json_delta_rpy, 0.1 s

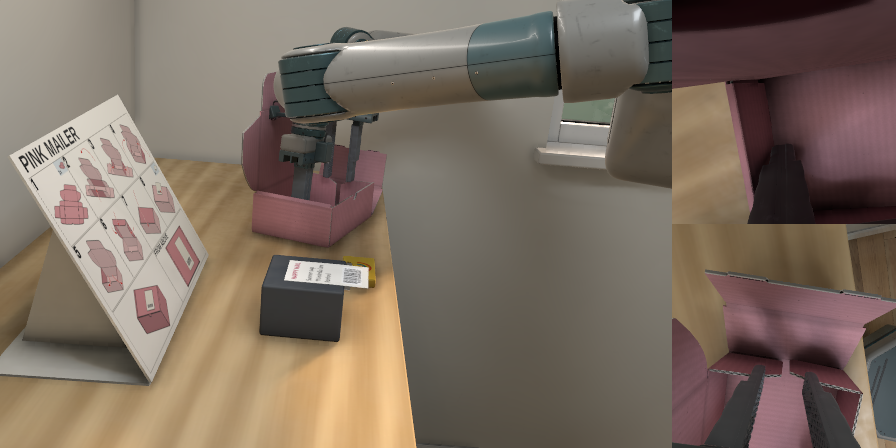R 660 -199 80, 2 1 -100, -100 -7 -2, 39. L 641 12 29, -1 13 -99, 6 -99 -13, 0. Base. Camera 38 1199 475, 38 -87 -31, -90 -43 8

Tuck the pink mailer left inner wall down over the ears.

{"right": {"grip": 0.32}, "left": {"position": {"x": 0.6, "y": -6.2, "z": 2.1}, "rotation": {"roll": -2.3, "pitch": -0.3, "yaw": -0.3}}}
